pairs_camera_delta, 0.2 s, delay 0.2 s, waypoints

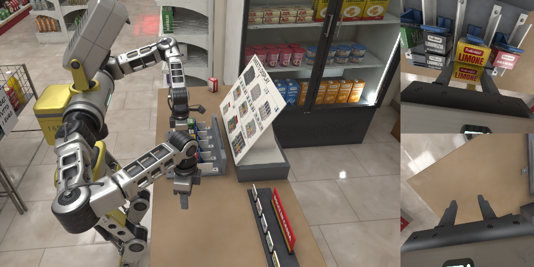R -42 195 883, 1 80 61, 13 -60 79, 48. L -73 30 1192, 1 80 60, 9 60 -79, 57. Base. Camera 844, -1 -79 -61

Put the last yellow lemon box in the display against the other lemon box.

R: position x=+0 y=+0 z=+1 | L: position x=-1 y=+4 z=+3 grip=-6 | base forward=+1 left=+0 turn_left=+0.0
